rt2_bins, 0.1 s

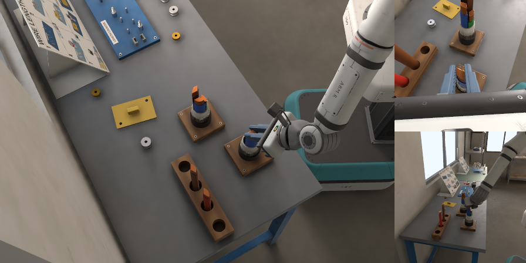R 484 338 181, 60 -39 -70, -54 -84 0, 15. Camera 586 824 1268, 3 -41 -91, -100 1 -4

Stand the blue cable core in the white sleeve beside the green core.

0 128 128 125 128 128 128 255
